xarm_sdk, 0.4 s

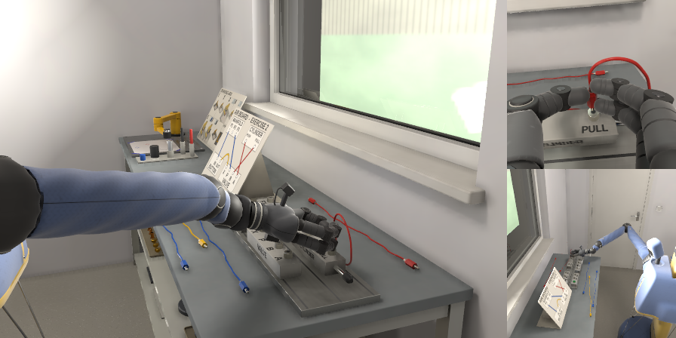R 939 -306 106, 94 10 -31, 7 -99 -12, 2, tips 0 -14 160, 15 7 160, -15 15 163. Base. Camera 573 -1284 538, 18 95 -27, 98 -19 -1
arm.set_servo_cartesian([938.5, -305.5, 105.8, -158.3, -70.5, -16.5])
arm.set_gripper_position(13)
arm.move_thumb(0.0, -14.0, 160.2)
arm.move_index(15.2, 7.1, 160.4)
arm.move_middle(-15.2, 14.7, 162.6)
base.move(0.0, 0.0, 0.0)

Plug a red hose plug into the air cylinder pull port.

arm.set_servo_cartesian([937.7, -304.2, 102.2, -158.4, -70.5, -16.5])
arm.set_gripper_position(0)
arm.move_thumb(0.0, 2.0, 149.3)
arm.move_index(15.2, -3.0, 153.4)
arm.move_middle(-15.2, -3.3, 152.6)
